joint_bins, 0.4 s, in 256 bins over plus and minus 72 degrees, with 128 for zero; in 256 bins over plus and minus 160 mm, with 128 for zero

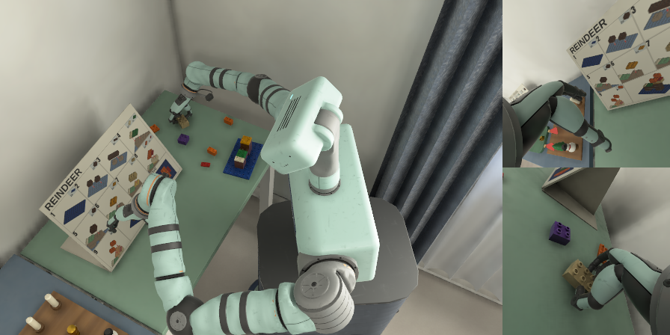R joints 21 63 -6 42 126 -74 -59, 438 -618 7, 0 0 -100, 86 51 0, 16, tips 14 18 91, 14 58 92, 6 36 57. L joints 75 14 -48 95 77 -132 118, 518 -55 229, 0 0 -100, -100 0 0, 81, tips 13 10 103, 18 -89 104, 3 -89 105. Torso joints 222. Base. Camera 237 546 1303, -3 -58 -81, -100 6 0

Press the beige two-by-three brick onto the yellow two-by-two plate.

121 135 131 141 134 121 132 5 128 128 128 128 128 128 128 128 127 128 128 128 128 128 128 128 255 128 128 128 128 128 128 128 128 128 128 128 128 128
